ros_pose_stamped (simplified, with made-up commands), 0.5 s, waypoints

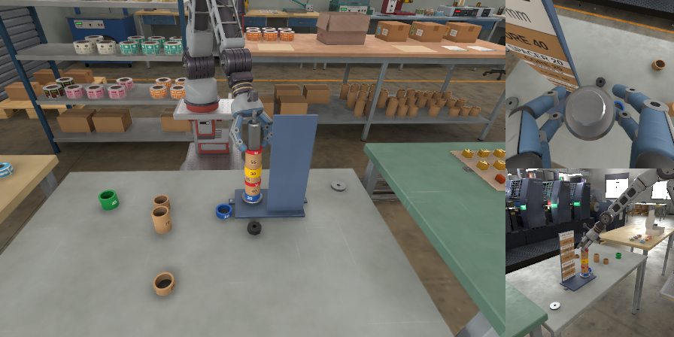R 911 222 958, 58 21 -79, 35 -94 1, 68, tips 18 -42 147, 18 41 147, -18 34 146, -18 -35 146. Base. Camera 1618 167 1368, -82 6 -57, 5 100 2
pose: {position: {x: 0.9109, y: 0.2220, z: 0.9578}, orientation: {x: -0.931, y: -0.168, z: -0.321, w: 0.055}}
gripper: {position: 0.0679}
thumb: {thumb_x: 0.0184, thumb_y: -0.0425, thumb_z: 0.1465}
index: {index_x: 0.0184, index_y: 0.0415, index_z: 0.1466}
middle: {middle_x: -0.0184, middle_y: 0.0344, middle_z: 0.1457}
ring: {ring_x: -0.0184, ring_y: -0.0347, ring_z: 0.1459}
base: {forward: 0.0000, left: 0.0000, turn_left: 0.000}

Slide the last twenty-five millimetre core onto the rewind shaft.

pose: {position: {x: 0.8822, y: 0.2086, z: 0.9643}, orientation: {x: -0.931, y: -0.168, z: -0.321, w: 0.055}}
gripper: {position: 0.0700}
thumb: {thumb_x: 0.0184, thumb_y: -0.0434, thumb_z: 0.1465}
index: {index_x: 0.0184, index_y: 0.0427, index_z: 0.1466}
middle: {middle_x: -0.0184, middle_y: 0.0430, middle_z: 0.1468}
ring: {ring_x: -0.0184, ring_y: -0.0432, ring_z: 0.1463}
base: {forward: 0.0000, left: 0.0006, turn_left: 0.000}
